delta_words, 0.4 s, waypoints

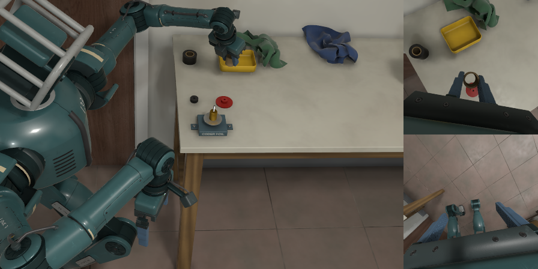R -30 997 720, 0 100 0, -30 0 -95, 110. L 177 1068 1422, 23 91 33, 80 2 -60, 31. Base. Camera 1205, 5 71 71, 100 -8 0

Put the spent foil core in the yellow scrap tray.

R right 0 L right 36 down 13 away 135 cw 11 close 3 B500500500
